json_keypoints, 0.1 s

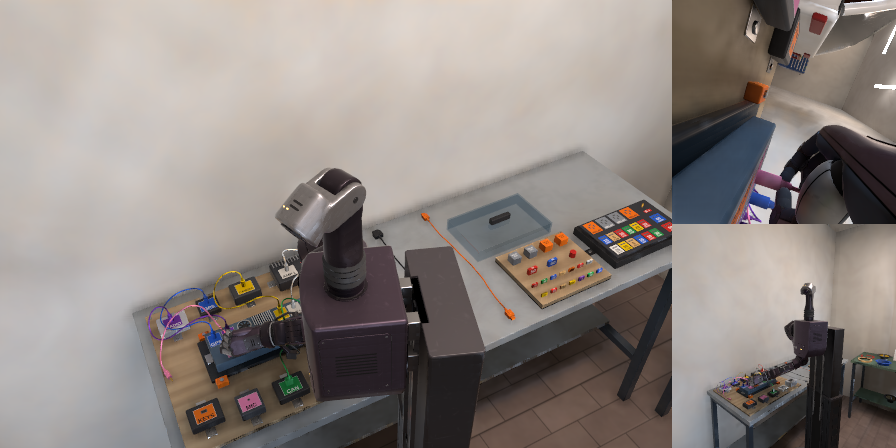R 344 -338 78, 65 -66 -39, 74 65 14, 0, tips 12 31 90, 15 47 93, 5 38 53, -8 36 47, -18 35 43. Base. Camera 77 678 1311, -2 -76 -65, -100 8 -6
{"arm": {"points": [266.3, -259.7, 125.2, 336.4, -344.9, 76.9, 351.3, -331.8, 79.6], "thumb": [11.9, 30.7, 89.6], "index": [15.3, 46.9, 92.6], "middle": [5.3, 37.6, 52.5], "ring": [-8.5, 36.1, 47.0], "little": [-18.3, 35.1, 42.6]}, "base": [0.0, 0.0, 0.000]}

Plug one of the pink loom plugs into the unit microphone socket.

{"arm": {"points": [266.5, -259.7, 124.9, 334.9, -346.5, 76.7, 353.2, -330.6, 80.0], "thumb": [12.1, 27.4, 89.5], "index": [15.3, 50.9, 91.6], "middle": [5.3, 37.3, 53.1], "ring": [-8.9, 35.5, 46.5], "little": [-17.8, 34.4, 43.3]}, "base": [0.1, 0.0, 0.000]}
